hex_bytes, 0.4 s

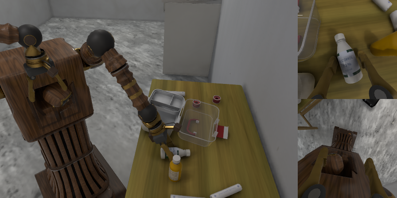R -368 471 650, 0 100 0, -80 -1 -60, 100. L 92 729 584, 48 85 -20, -10 -17 -98, 58. Camera 758, 0 61 79, 100 1 0

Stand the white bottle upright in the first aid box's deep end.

8008008008008008000008A182C71C8157E47F66C5
